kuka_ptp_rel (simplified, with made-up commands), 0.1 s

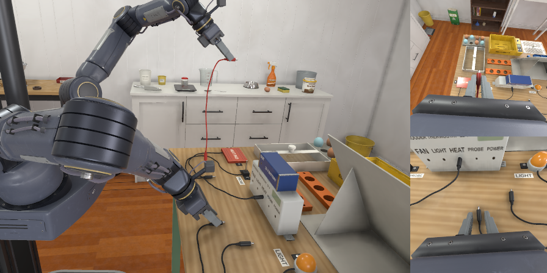R joints 33 62 42 120 39 -47 95, 505 -111 27, 62 16 -77, 25 -97 0, 26. L joints 43 30 88 90 101 -76 52, 549 235 422, 69 10 -72, 14 -99 0, 11. Torso joints 522. Base. Camera 429 -759 524, 5 93 -37, 100 -3 6

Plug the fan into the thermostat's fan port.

R: PTP_REL {A1 -0.01, A2 0.50, A3 -0.21, A4 -0.27, A5 -0.47, A6 -0.08, A7 0.12}
L: GRIP(0.5)
